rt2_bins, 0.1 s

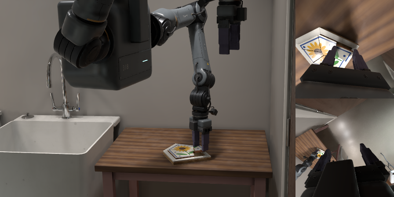R 392 9 1329, 0 0 -100, 0 -100 0, 94. L 135 468 854, 0 0 -100, 84 -55 0, 52. Base. Camera 771 -1309 1496, -43 87 -22, 90 43 -4

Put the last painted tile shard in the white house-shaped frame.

0 128 128 128 128 128 128 0 128 129 126 128 128 128 137 128 128 128
